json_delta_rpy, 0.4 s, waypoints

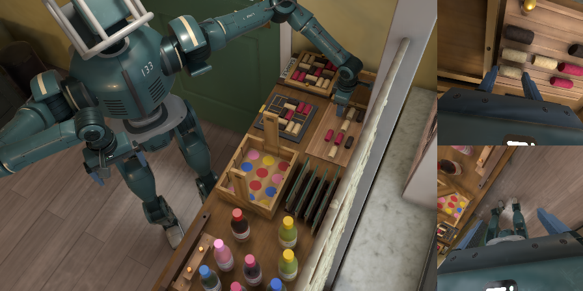R 333 -115 352, 0 0 -100, 0 -100 0, 110. L 255 665 39, -2 1 -100, 59 -81 -2, 51. Base. Camera 968 6 1221, -55 13 -82, 42 90 -13

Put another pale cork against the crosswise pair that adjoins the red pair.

{"left": {"position": {"x": 0.1, "y": -0.1, "z": -5.6}}, "base": {"forward": -0.1, "left": 0.1, "turn_left": 0.0}}
